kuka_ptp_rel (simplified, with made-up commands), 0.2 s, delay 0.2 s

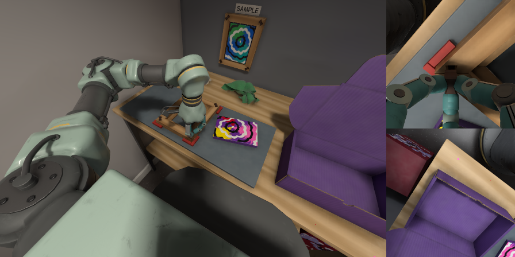R joints 4 127 13 113 -84 109 81, 318 -403 293, 0 0 -100, 0 100 0, 142, tips 0 -82 147, 71 41 147, -71 41 147. L joints 83 48 -77 128 -131 123 107, 386 200 66, 0 0 -100, 36 93 0, 7, tips 0 12 147, 10 -6 147, -9 -5 146. Torso joints 259. Base. Head 29 50. Camera 91 36 490, 56 31 -77, 48 -88 0

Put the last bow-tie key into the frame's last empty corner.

L: PTP_REL {A1 -0.12, A2 -0.02, A3 -0.13, A4 -0.13, A5 -0.08, A6 0.02, A7 -0.13}
L: GRIP(0.0)
L: SET_thumb({thumb_x 0.0, thumb_y -1.1, thumb_z -0.8})
L: SET_index({index_x 0.9, index_y 1.2, index_z -0.8})
L: SET_middle({middle_x 0.2, middle_y -1.2, middle_z 0.5})
